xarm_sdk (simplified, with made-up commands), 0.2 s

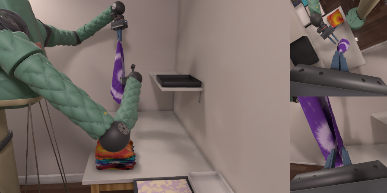R 576 342 1185, -16 95 -26, 99 17 0, 20. L 543 406 1457, 0 -27 -96, -71 68 -19, 2. Base. Camera 442 -1033 1472, 19 94 -27, 98 -19 2
right.set_servo_cartesian([576.1, 342.3, 1185.2, 179.1, -74.8, 100.6])
right.set_gripper_position(153)
left.set_servo_cartesian([543.3, 405.6, 1457.1, -168.9, -11.3, -135.9])
left.set_gripper_position(15)
base.move(0.0, 0.0, 0.0)

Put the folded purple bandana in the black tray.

right.set_servo_cartesian([575.9, 344.1, 1189.0, 179.8, -74.7, 101.3])
left.set_servo_cartesian([543.2, 405.6, 1457.2, -168.8, -11.3, -135.9])
left.set_gripper_position(42)
